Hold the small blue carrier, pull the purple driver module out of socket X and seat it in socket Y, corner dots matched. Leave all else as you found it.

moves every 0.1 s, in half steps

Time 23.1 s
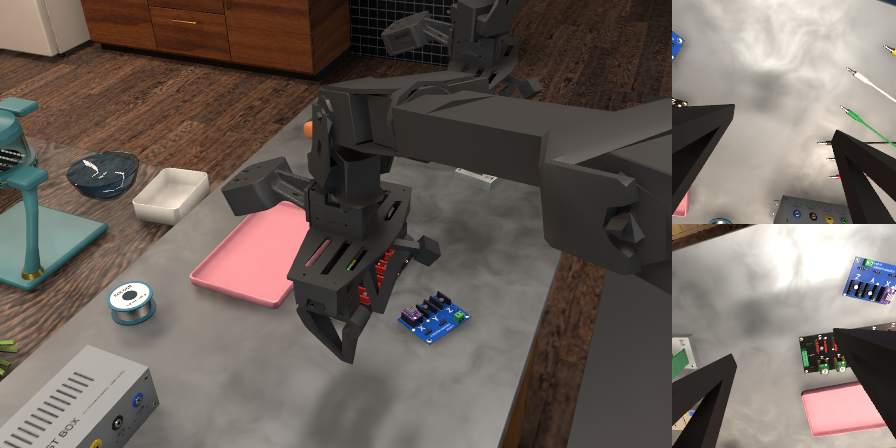C535 R537597421501600501457501410066 L500604355500600499457499410066

R497480499498500505484 L497486504504500503487
R504484489503496514500 L499492521503506501500
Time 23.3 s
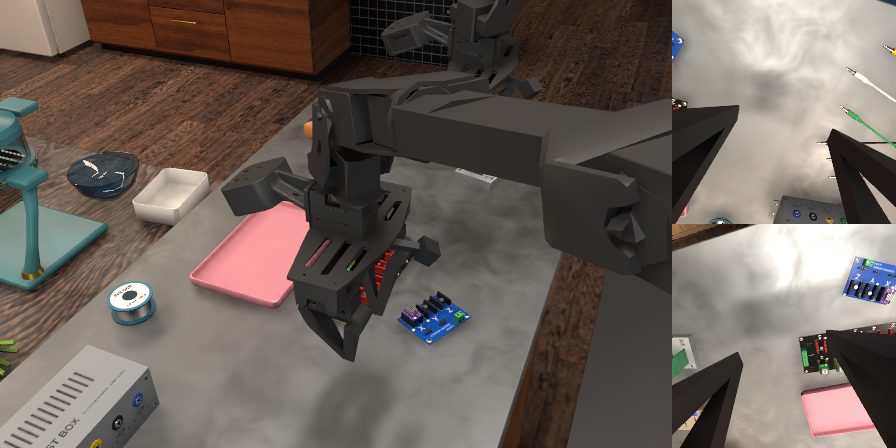C535 R537597421501600501457501410050 L500604355500600499457499410053

R516490474510490529475 L499504547502514499475
R524522448519480544500 L507522577501524497500
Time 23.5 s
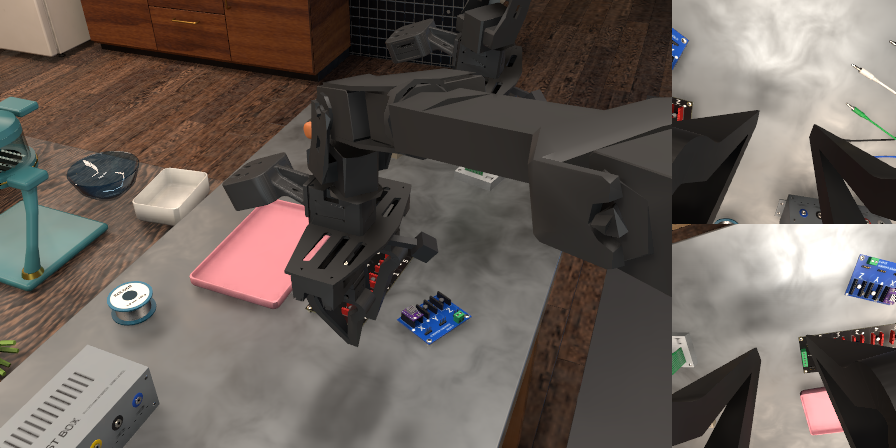C535 R538600420496600505459503409032 L500605358501600499454499411035

R525552423528470557482 L520540599500532496487
R507570401534462568500 L534550615497538495500
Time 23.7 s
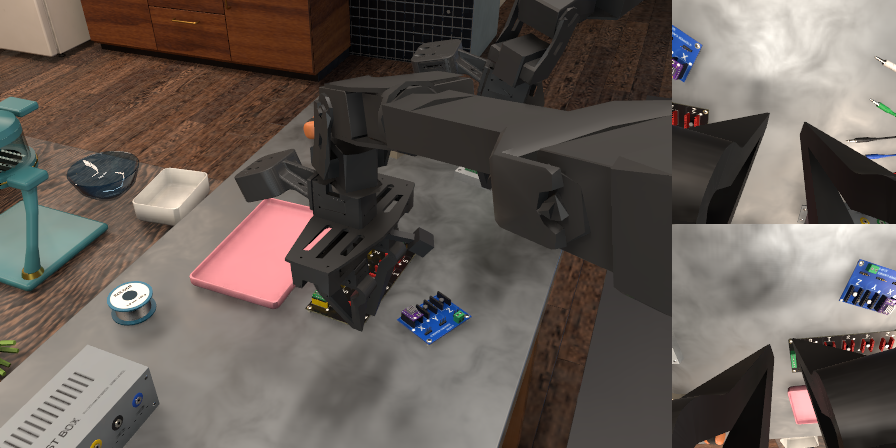C535 R539606414482597513464506407014 L501609366502600498446499416022

R483568384535458576486 L547554624497542495500
R459570375538456577500 L557554626497542495500
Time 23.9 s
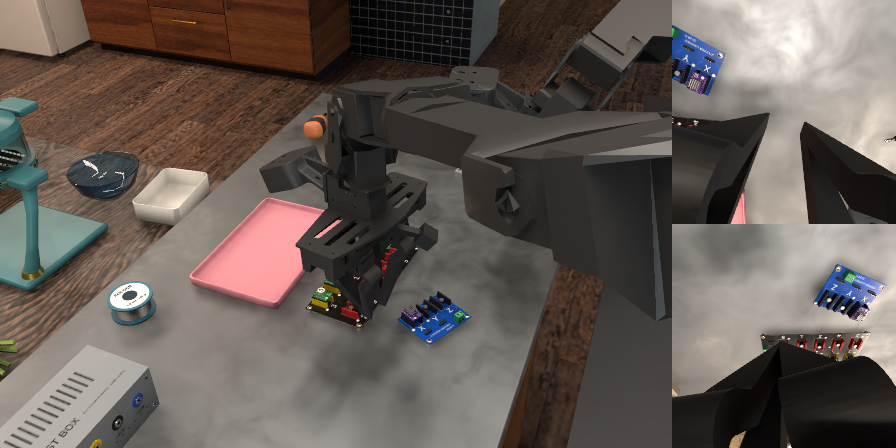C535 R538611406461590519472508404000 L504613375503600496437499422022

R442574373539456575500 L565550624500542496500
R439564385537460566500 L563540610500538496500
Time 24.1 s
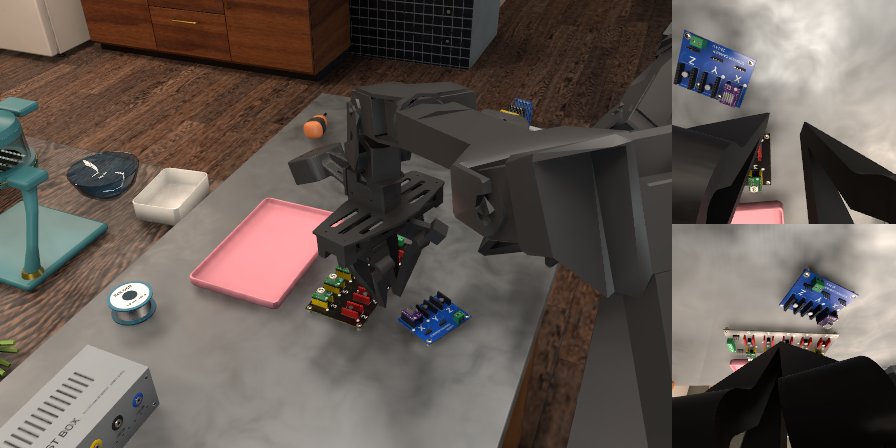C535 R534618397443578524480515403000 L509618384504600495429499430022

R443542406529468555500 L552528588500532496500
R458522434519478538500 L536514560
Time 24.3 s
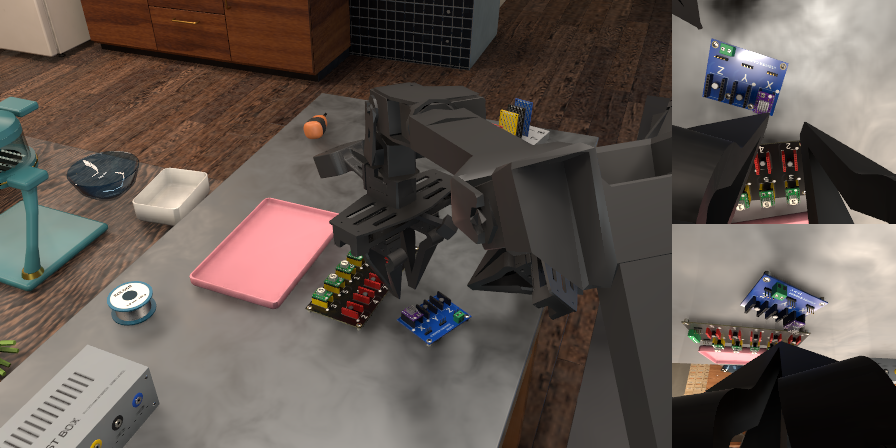C535 R530623391431568524486520403000 L513621390505600494423500436022

hold
R482492478 L508492521504504500500
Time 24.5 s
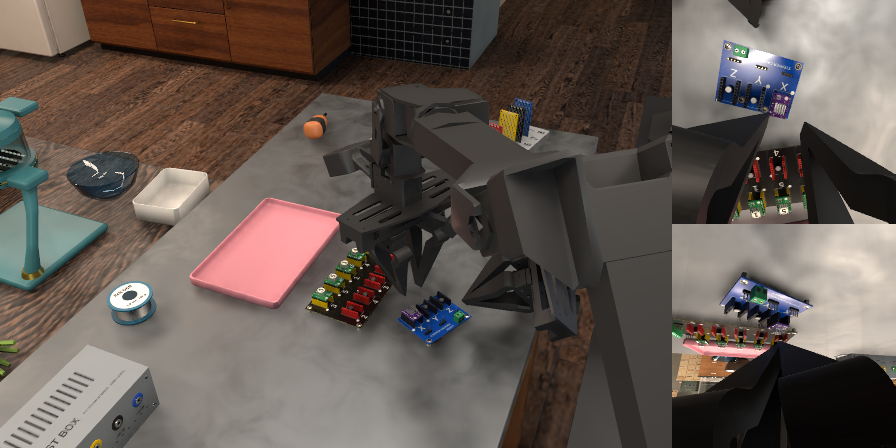C535 R529624388427564524488523403000 L514623392505600493422500438022

R488484486499496507500
L501486511504502500500
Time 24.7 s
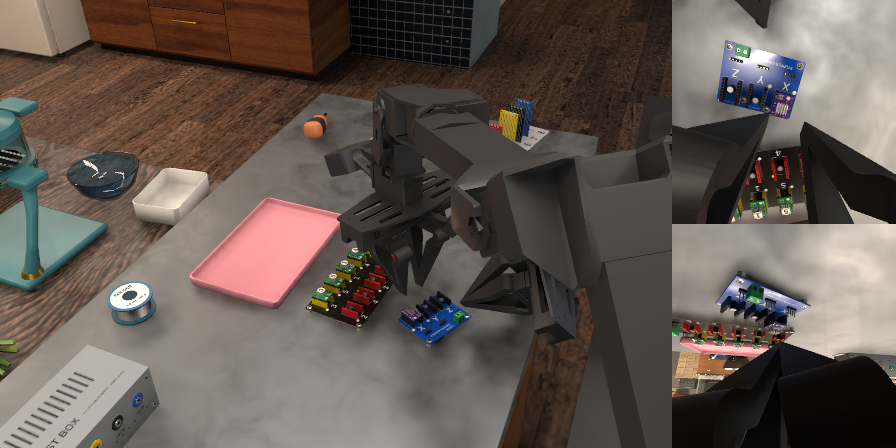C535 R528624388426563524488523403000 L514623392505600493422500438022

hold
hold
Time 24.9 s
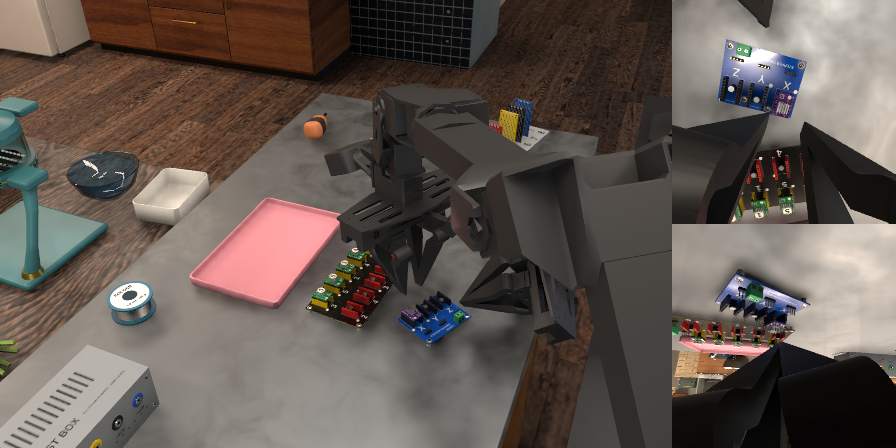C535 R528624388426563524488523403000 L514623393505600493421500438022

hold
R494486492 L501486506
R481490498495500503500 L504496503
R465498506494502501500 L504508500
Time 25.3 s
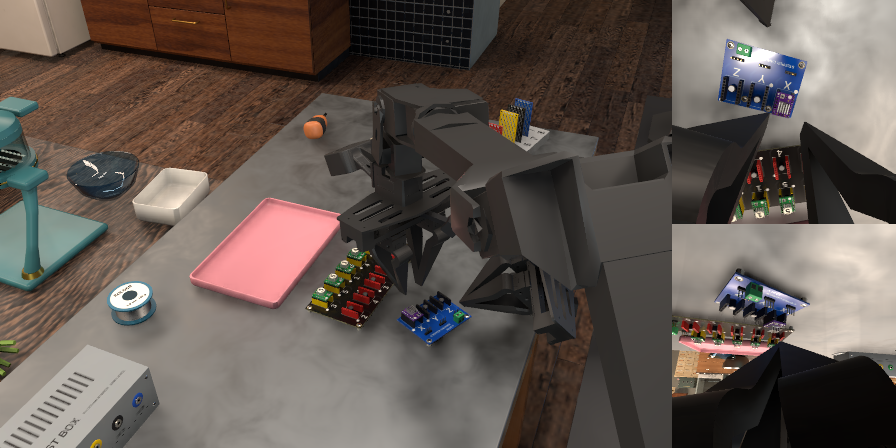C535 R528624388426563524488523403000 L514623393505600493421500438022

R452512517493506499500 L505520497504500498500
R446524522493508499500 L504522498
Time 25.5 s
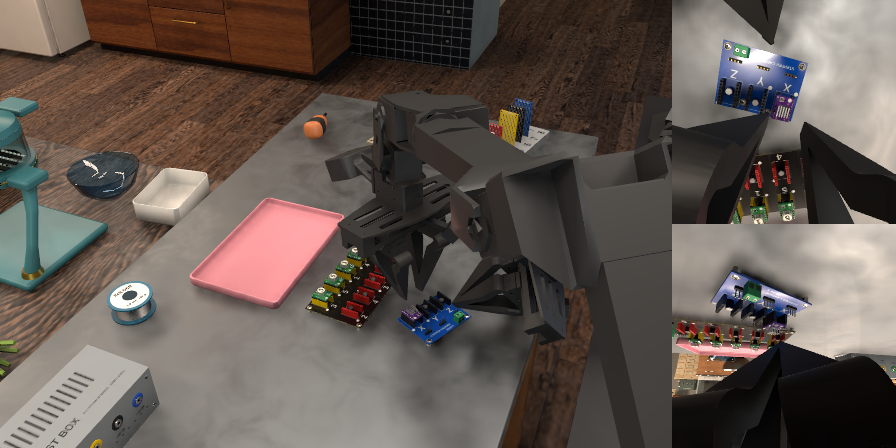C535 R525626389427564524488522403000 L515625392506600493422500438022

R453528518491508500500 L502520499
R464524509 L498514501
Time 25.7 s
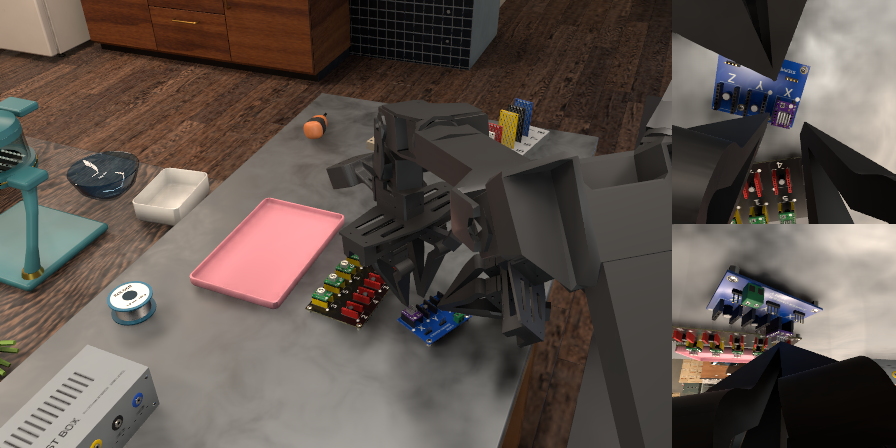C535 R522629391428565525486522403000 L515627392506600494421501438022

L498508501
R486498494495502503500
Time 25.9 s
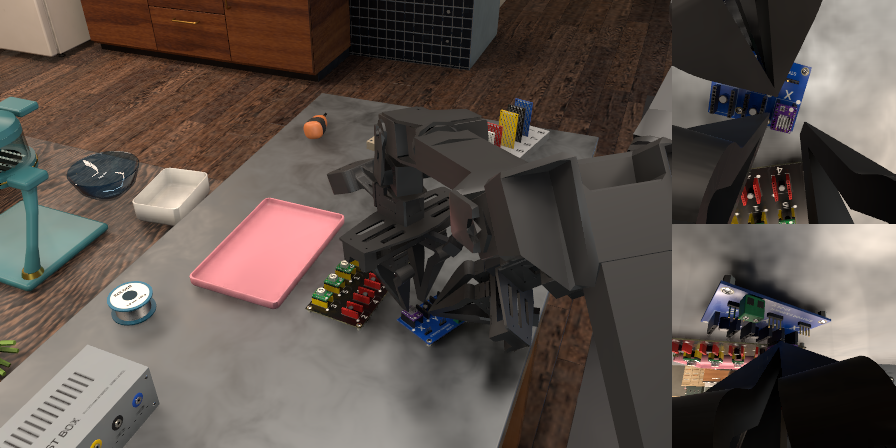C535 R520632392429565525485521403000 L515629392506600494421501438022

hold
R490486494
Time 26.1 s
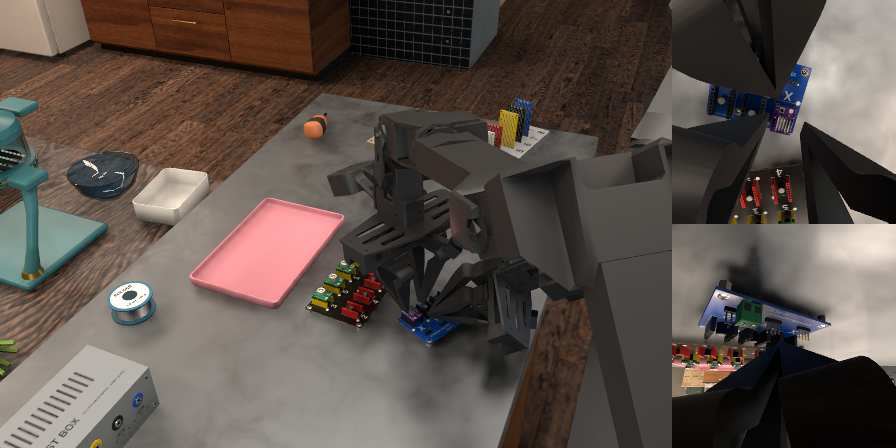C535 R520632392429565525484520403000 L515629392506600494421501438022

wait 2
R487488497 L497496504504498500500
R485490501498502505500 L497498504
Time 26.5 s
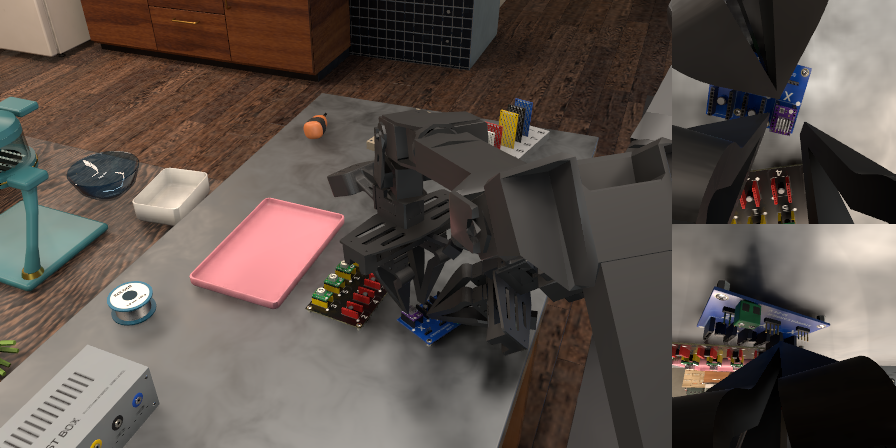C535 R520632392429565525484520403000 L515629392506600494421501438022

R484494499 L497500504
R485496496498500505500 L497502504
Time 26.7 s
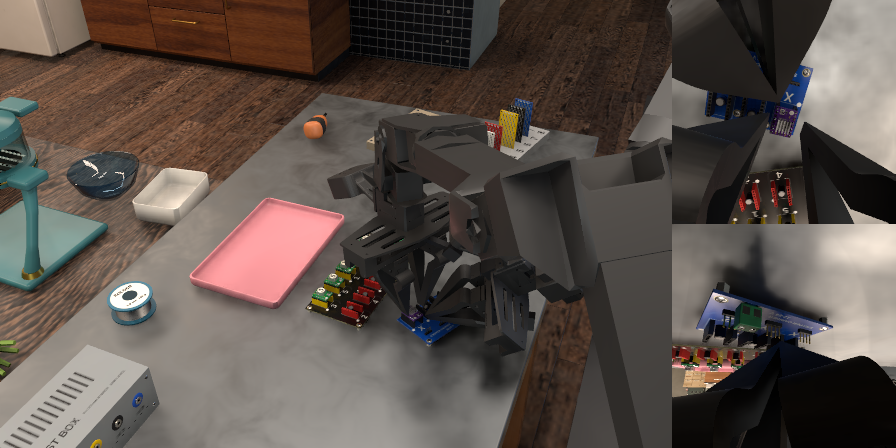C535 R519633392429565526484520403000 L515630392506600495422501438022

R488496495 L496502502
R491498495 L496504502
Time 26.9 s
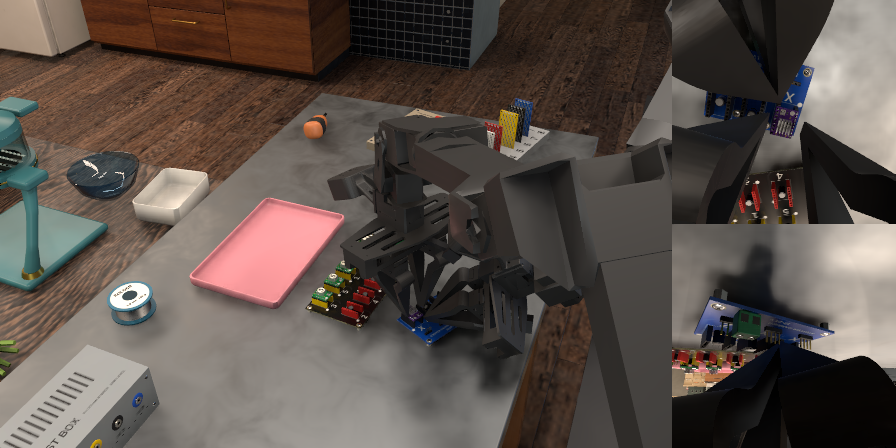C535 R519634393428565526484521404000 L515631392506600495422502438022

R500510500499500498500 L496504502
R510526506502500495500 L497502504
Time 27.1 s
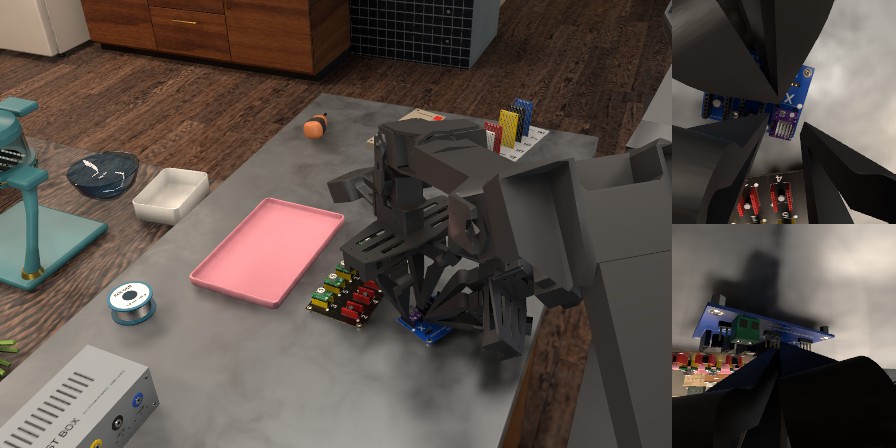C535 R519634393428565526484520403000 L515631392506600495422502438022

R519548511502502490500 L497500504
R526568516504502485500
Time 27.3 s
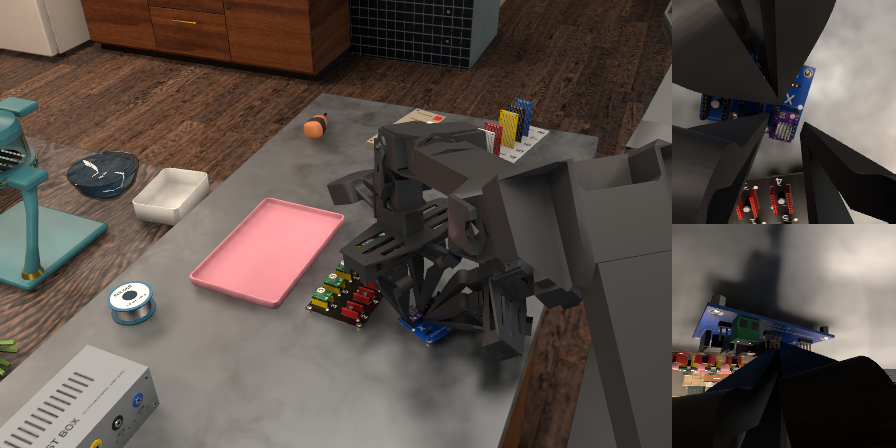C535 R519634393428565526484521403000 L515632392506600495422502438022

R527572518
hold
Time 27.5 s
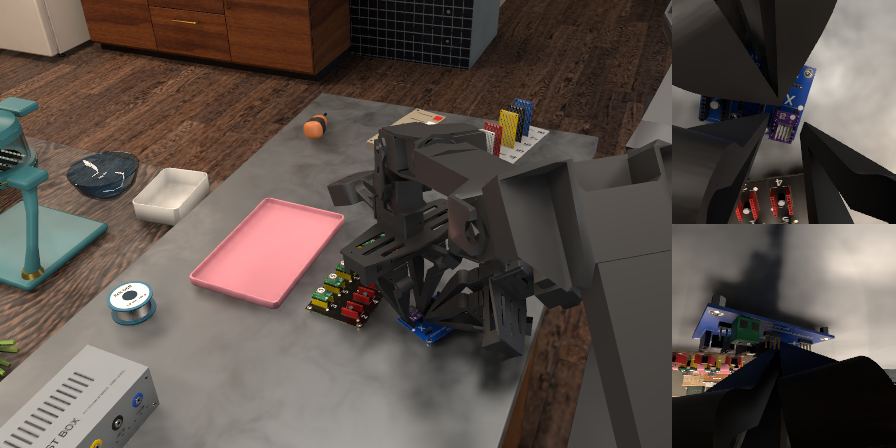C535 R519634393428565526484521403000 L515632392506600495422502438022

hold
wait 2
L497492504502500499477
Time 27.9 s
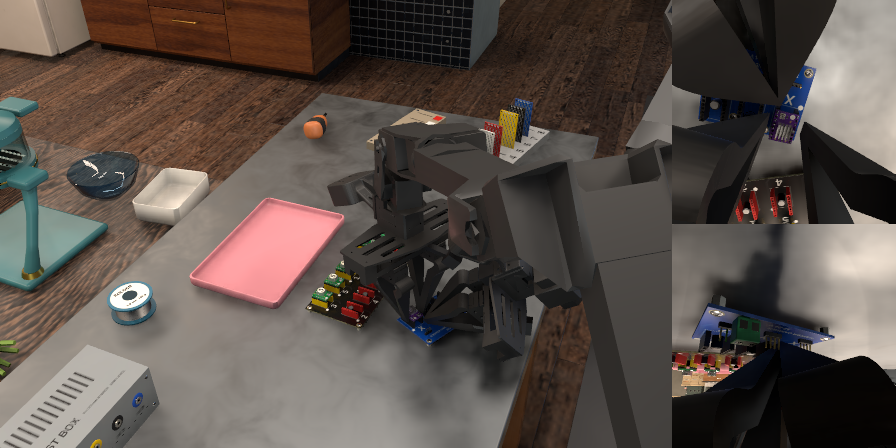C535 R519634393428565525484521403000 L515632392506600495422502438022

hold
hold
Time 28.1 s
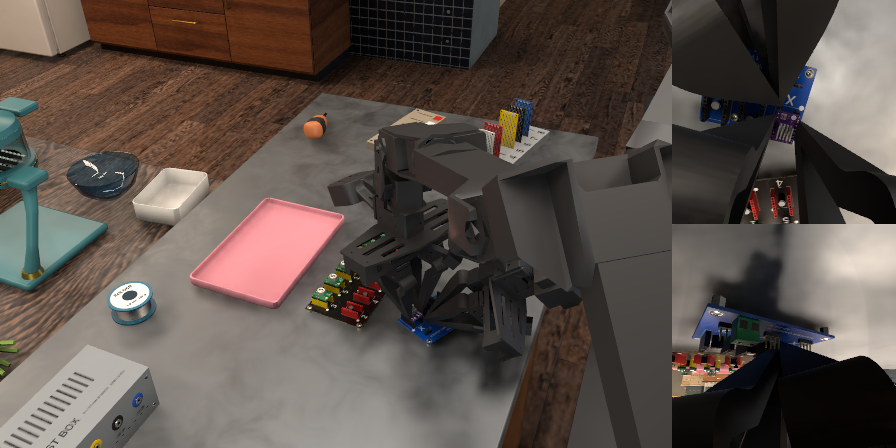C535 R519634392428565525485521403000 L515632392506600495422502438014

hold
L496482506504500500500
L496460511507500501500
L496442515513500503500
L496424520515500504500
L496412524518500505500
L495402527520500504500
L494398529522500505500
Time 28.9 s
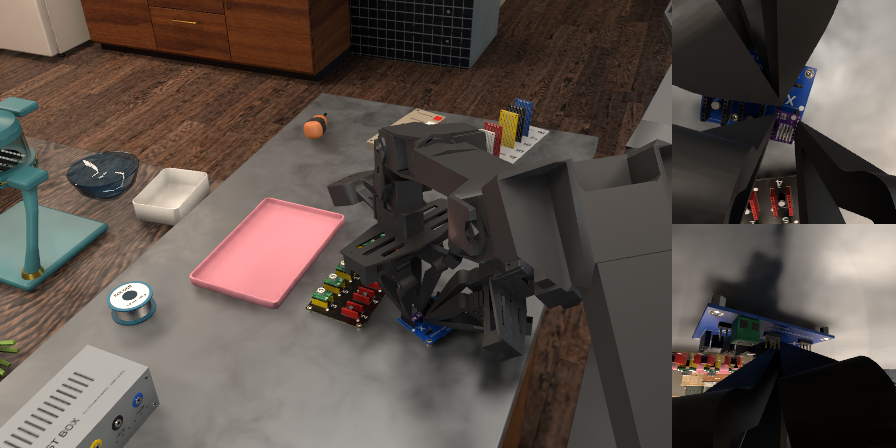C535 R519634392428565525485521403000 L515632392506600495422502438014

L494398529
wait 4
L494394529
L494392532524500504500
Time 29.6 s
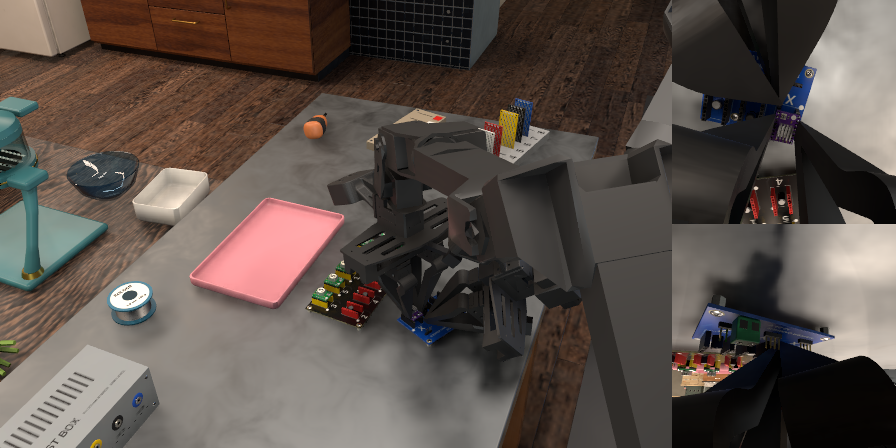C535 R519634392428565525485521403000 L515632392506600495422502438014

hold
L494392532
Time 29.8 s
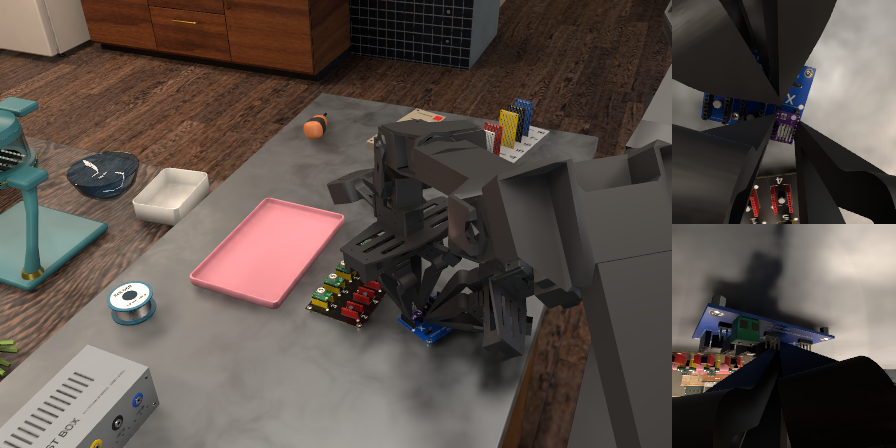C535 R519634393428565525485521403000 L515631392506600494422502438014

hold
hold
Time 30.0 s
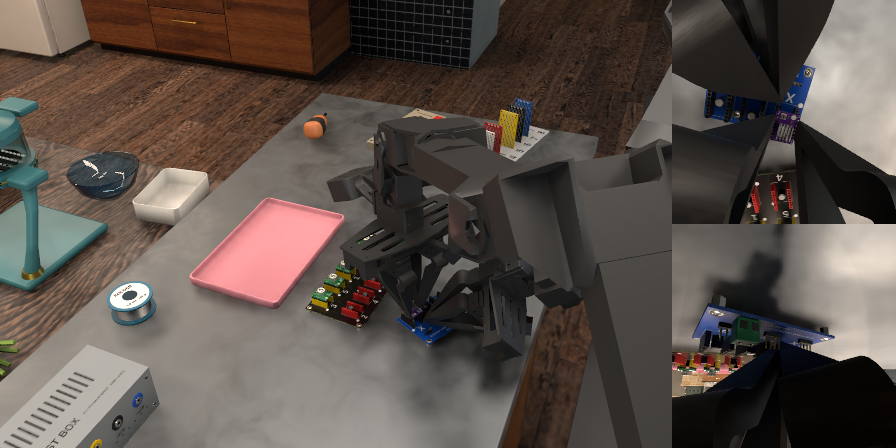C535 R519634393428565525485521403000 L515629392506600496422502438014

R529572517
hold
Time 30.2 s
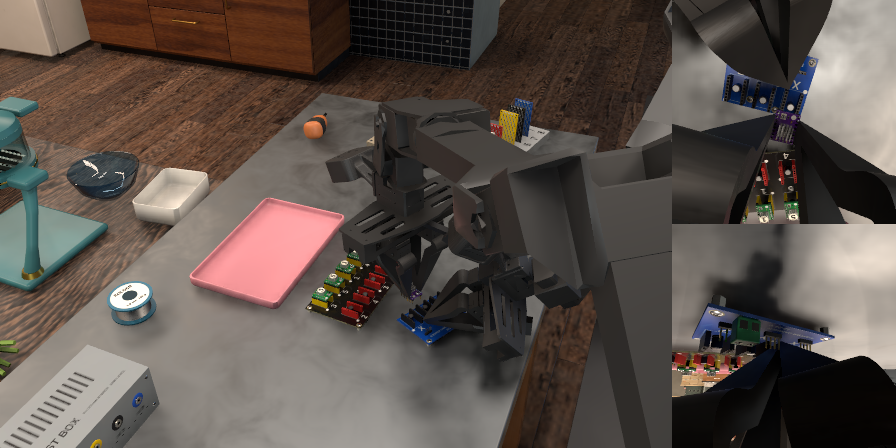C535 R519634393428565525485521403000 L515625394506600499422504438014

hold
L503464514508500503500
L509482513503500501500
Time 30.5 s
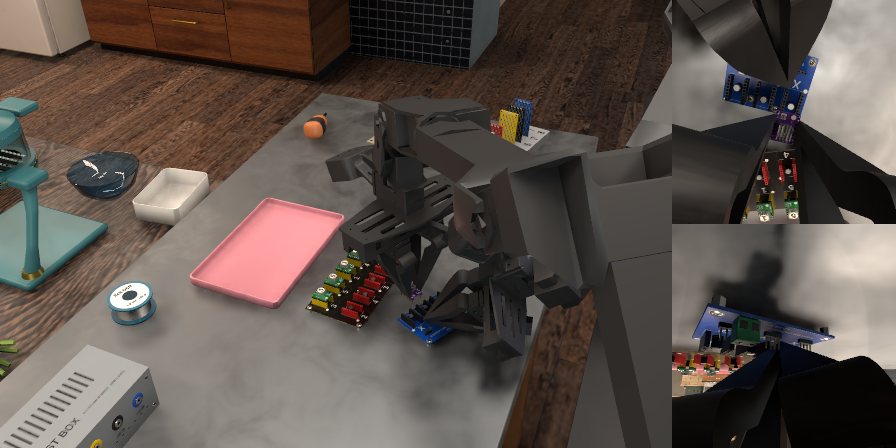C535 R519634393428565525485521403000 L515625394506600499422504438014

L519490515500500500500
L526498516
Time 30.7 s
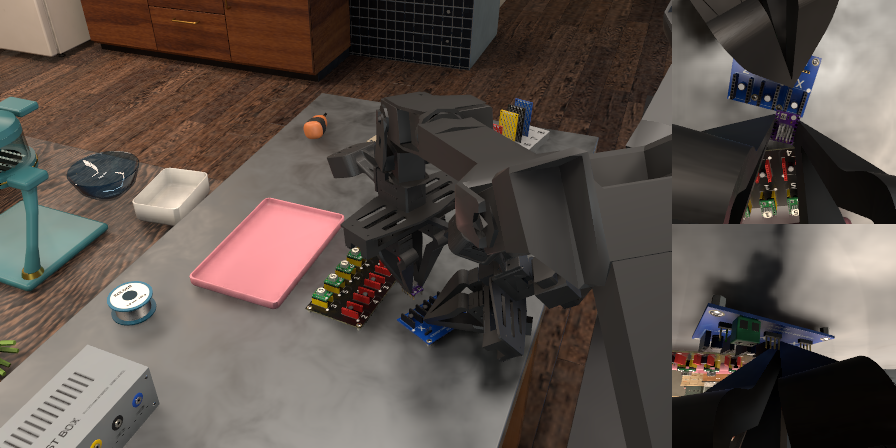C535 R519634393428565525485521403000 L516625395506600499422504438014

L527508514497500499500
L522508514
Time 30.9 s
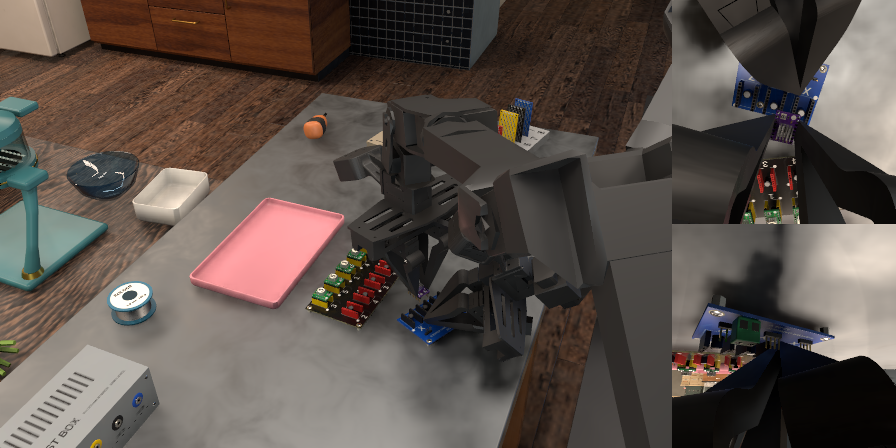C535 R519634393428565525485521403000 L518626395506600497422503437014

L515508513500500500500
L508504512
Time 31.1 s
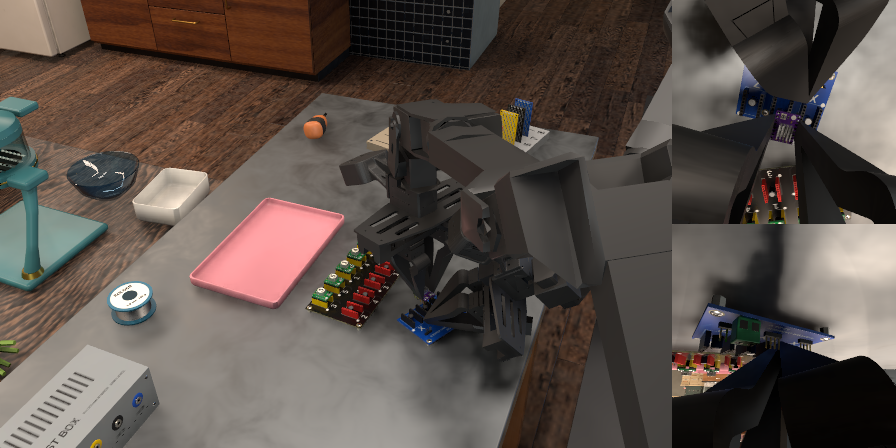C535 R519634393428565525485521403000 L519628395506600496422502437014

L505498511
hold
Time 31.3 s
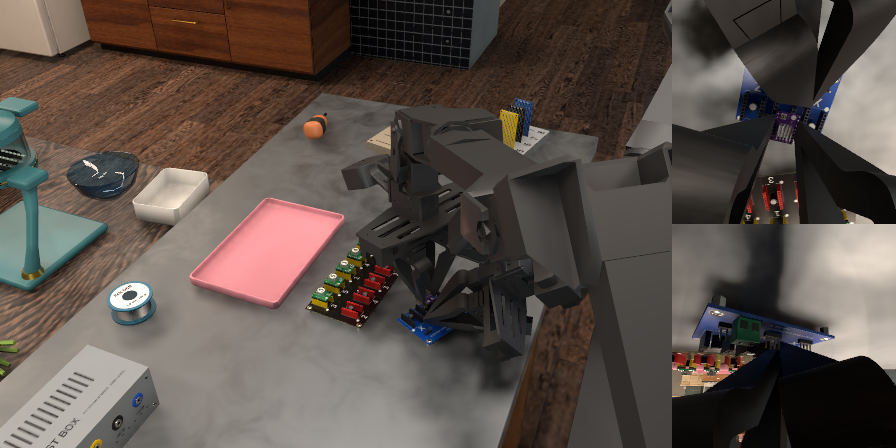C535 R519634393428565525485521403000 L519629395506600495422502437014

hold
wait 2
L502488513
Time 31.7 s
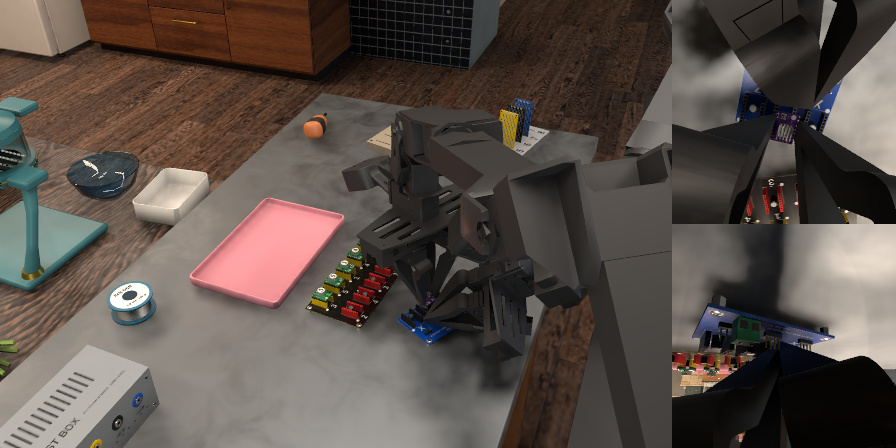C535 R519634393428565525485521403000 L520630395506600495422502437014

L502492513
L502498508504500500500
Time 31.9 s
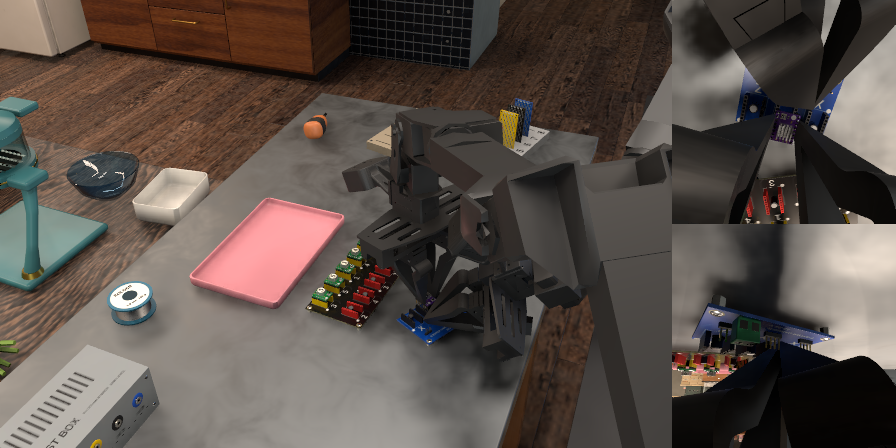C535 R519634393428565525485521403000 L520630395506600495422502437014

L502504504503500501500
L501504502
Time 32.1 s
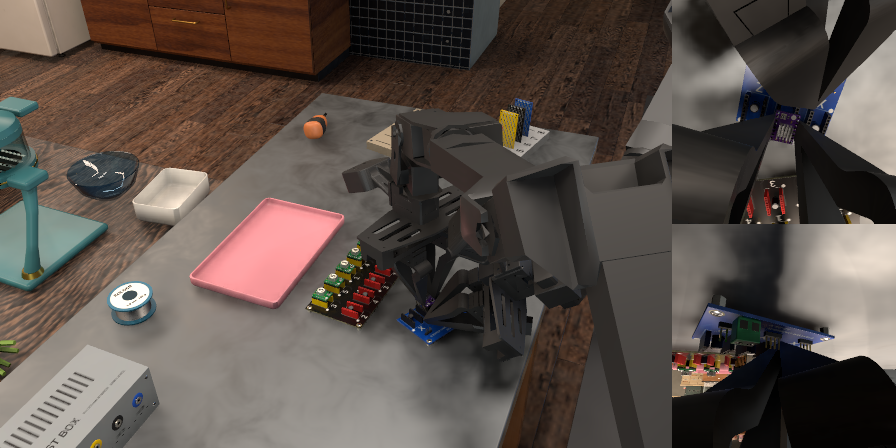C535 R519634393428565525485521403000 L520631396506600496422502437014

L498506501500500500500
hold
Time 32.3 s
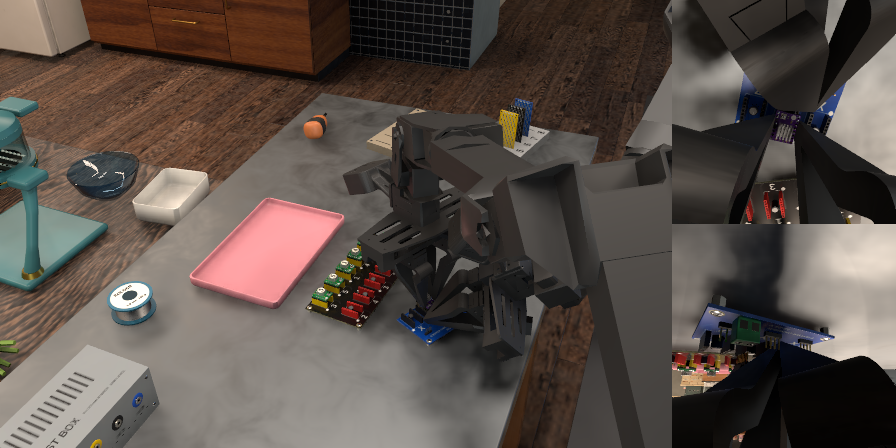C535 R519634393428565525485521403000 L520631396506600496422502438014

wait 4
L496514497500500500500
L498528492499500498500
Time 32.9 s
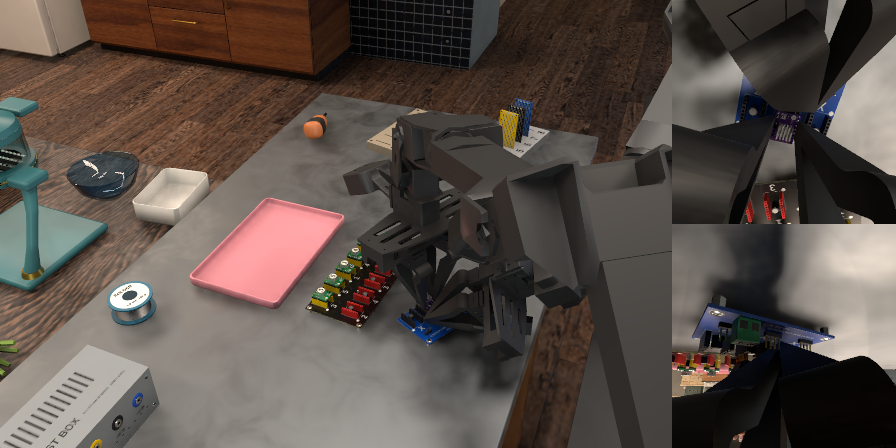C535 R519634393428565525485521403000 L520631396506600496422502438014

L498538487496500497500
L499542485495500498500
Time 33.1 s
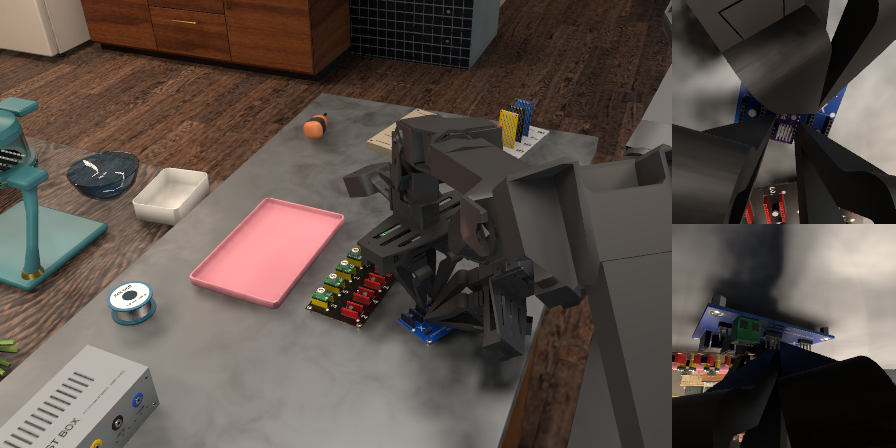C535 R519635393428565525485521403000 L520632396507600496422503438014

hold
L499538485
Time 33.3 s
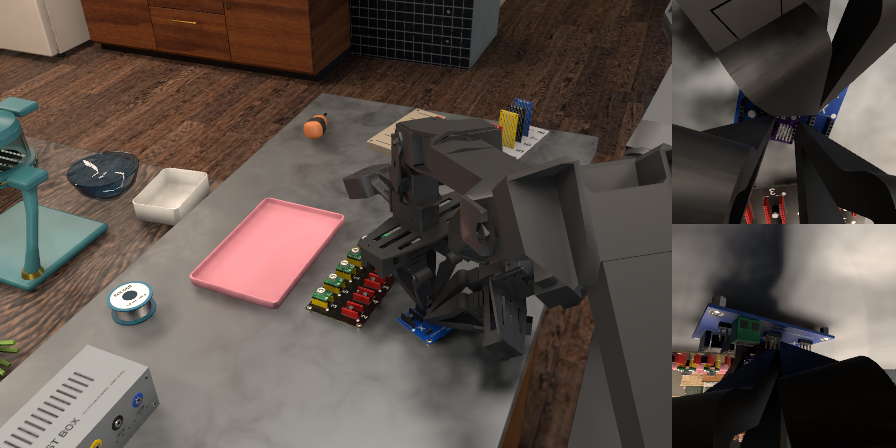C535 R519635393428565525485521403000 L520632396507600497422503438014

hold
L499534485
L498520492496500500500
L498504501500500500500
L498500501
hold
hold
hold
hold
L498490505502500499500
L495480509504500500500
L496474511
L495468513507500501500
hold
hold
hold
hold
hold
L498474510505500502500
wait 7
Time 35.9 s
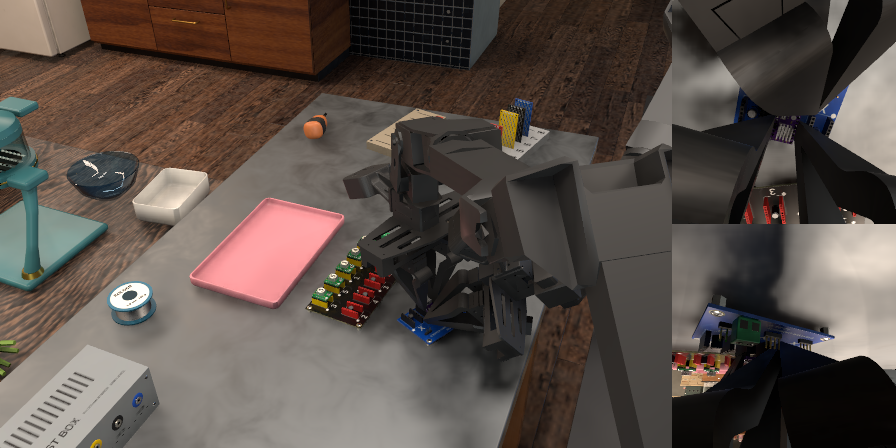C535 R519634393428565525485521403000 L520632396507600497422503438014

R520556514503504487500 L496470511507500501510
R515538513500504491500 L496466511507500501508
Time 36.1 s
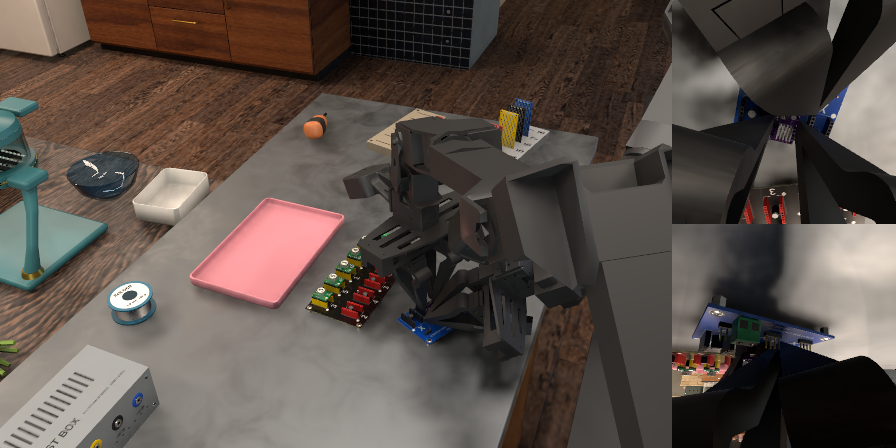C535 R519634393428565525485521403000 L520632396507600496422503438024

R509520509500502496500
R504502505497502499500 L497460513509500500500
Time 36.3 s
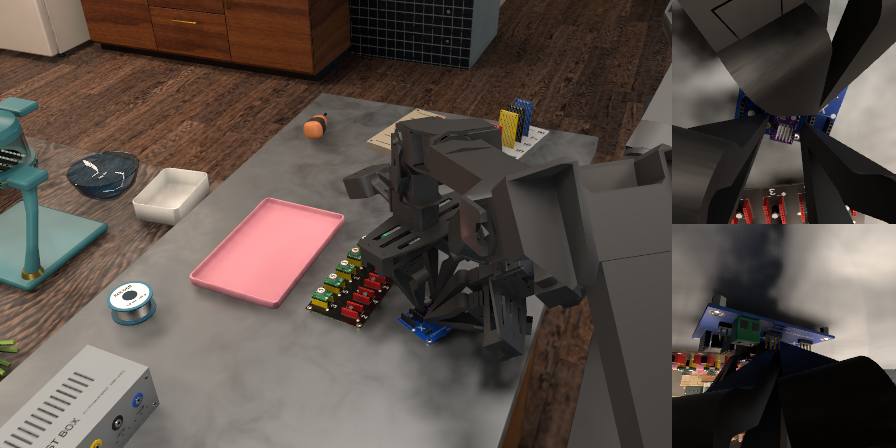C535 R519634393428565525485521403000 L520632395507600496422503438022

R498484501496500502500 L495442516512500501500
R494464496495500504500 L491422522514500502500
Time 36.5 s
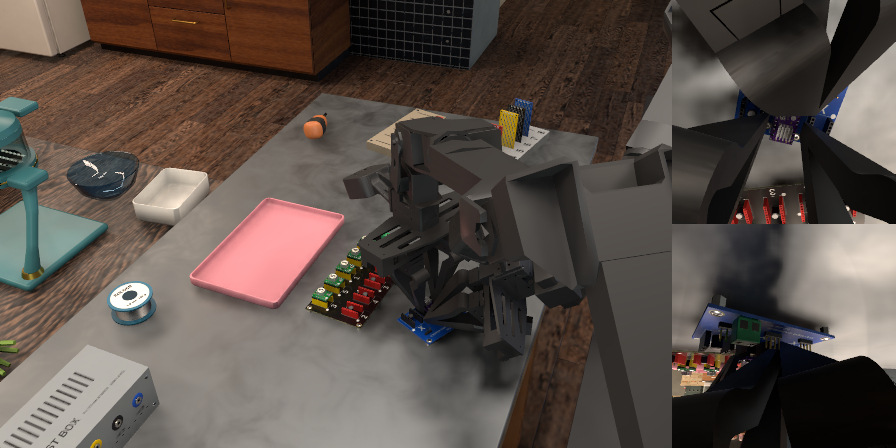C535 R519634393428564525485520403000 L520632395507600496422503438022

R494442496494500505500 L486406522
R498418496 L482392522
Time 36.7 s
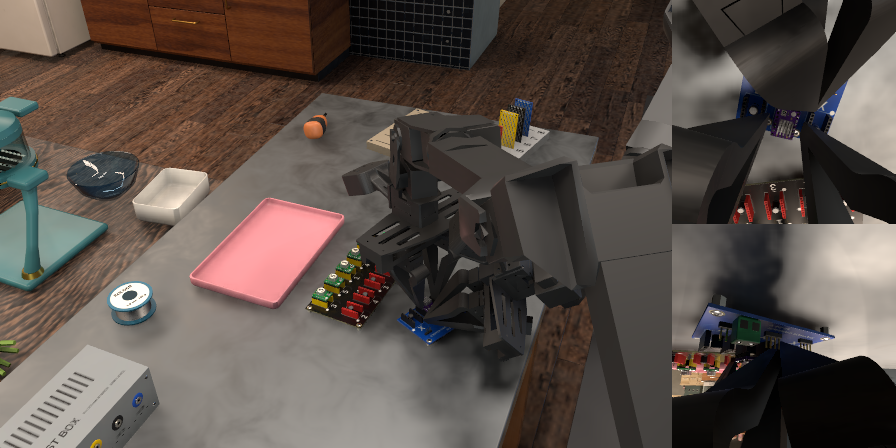C535 R519634393428564525485521403000 L519630396507600496422503438022

R510398497 L475382517
R523382497 L467376510513500505522
